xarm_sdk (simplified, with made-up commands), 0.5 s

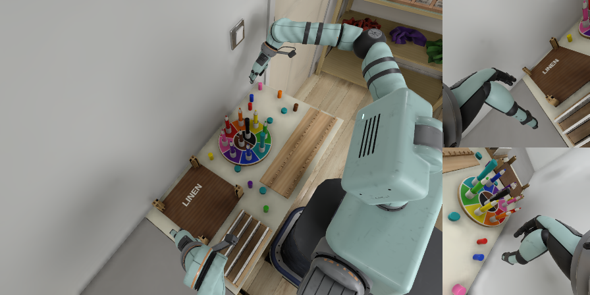R 609 -320 934, 25 -6 -97, 15 99 -2, 26, tips 12 13 105, 13 66 105, 5 36 62. L 396 328 1006, 0 0 -100, -100 0 0, 81, tips 13 10 103, 18 -89 104, 3 -90 105. Base. Camera 223 294 1684, 37 -32 -87, -80 -59 -12
right.set_servo_cartesian([609.2, -319.9, 933.9, -178.5, 14.7, 171.5])
right.set_gripper_position(273)
right.move_thumb(12.5, 12.5, 104.5)
right.move_index(12.7, 65.7, 105.3)
right.move_middle(5.4, 36.3, 61.9)
left.set_servo_cartesian([396.5, 328.4, 1005.8, 179.9, 0.2, -90.0])
left.set_gripper_position(850)
left.move_thumb(12.8, 10.4, 103.3)
left.move_index(17.8, -89.1, 104.2)
left.move_middle(3.4, -89.5, 105.2)
base.move(0.0, 0.0, 0.0)

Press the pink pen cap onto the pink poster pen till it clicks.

right.set_servo_cartesian([643.9, -407.9, 860.9, -179.5, 19.3, 153.7])
right.move_thumb(12.8, 12.2, 104.5)
right.move_index(12.6, 65.4, 105.2)
right.move_middle(5.4, 36.4, 61.6)
left.set_servo_cartesian([396.8, 328.3, 1005.7, 179.8, 0.2, -90.0])
base.move(-0.1, 0.0, 0.0)
